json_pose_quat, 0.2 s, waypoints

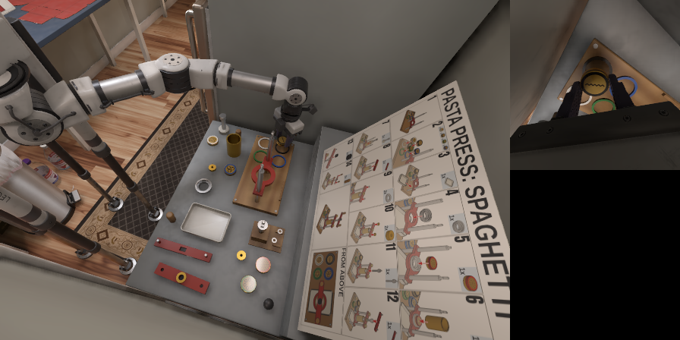R 817 352 73, -2 0 -100, 74 -67 -2, 45. Camera 834 -251 753, -10 54 -84, 96 27 6
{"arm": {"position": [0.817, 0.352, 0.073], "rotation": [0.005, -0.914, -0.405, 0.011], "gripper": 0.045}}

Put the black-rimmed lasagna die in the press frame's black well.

{"arm": {"position": [0.821, 0.353, 0.065], "rotation": [0.008, -0.915, -0.403, 0.006], "gripper": 0.030}}
